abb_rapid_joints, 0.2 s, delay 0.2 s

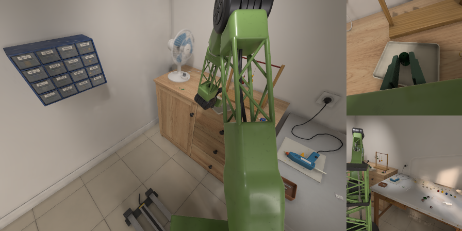R joints -8 40 124 -125 49 -15, 865 -43 861, 68 -53 -51, -62 -79 0, 24. Torso joints 534. Base. Head 5 42. Camera 22 202 1462, 74 7 -67, 9 -100 0
MoveAbsJ [-7.6,39.9,124.3,-125.4,49.2,-15.1], vmax, fine, tool0;
g_MoveTo 24.2;
Set_torso [534.4];
Set_base [0.0,0.0,0.0];
Set_head [5.1,42.0];

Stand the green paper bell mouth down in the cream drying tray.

MoveAbsJ [-7.1,41.6,124.1,-127.7,49.5,-12.9], vmax, fine, tool0;
g_MoveTo 22.0;
Set_base [-0.1,0.1,0.0];
Set_head [5.2,42.0];
